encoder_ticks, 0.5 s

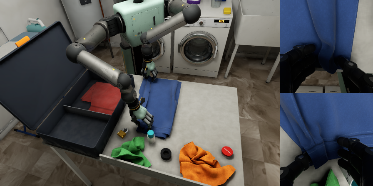R joints 100 52 -116 90 -57 7 86, 608 -318 38, 19 17 -97, 71 65 25, 43, tips 0 -32 146, 23 28 147, 0 28 146, -23 28 146. L joints 104 -12 -110 121 -63 0 -97, 261 -78 31, -1 0 -100, -74 -67 1, 41, tips 0 30 145, 23 -28 147, 0 -28 147, -23 -28 147. Torso joints 684. Base. Camera 1138 -539 853, -66 28 -70, 48 87 -10
3181,2641,731,3071,1400,2126,3032,43,0,-32,146,23,28,147,0,28,146,-23,28,146,3229,1915,794,3426,1329,2050,941,41,0,30,145,23,-28,147,0,-28,147,-23,-28,147,684,0,0,2048

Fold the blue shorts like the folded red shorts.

3194,2512,698,2964,1258,2176,3040,41,0,-30,145,23,29,146,0,28,146,-23,28,146,3205,1971,795,3435,1371,2053,895,41,0,31,145,23,-28,147,0,-28,147,-23,-28,147,684,0,0,2048
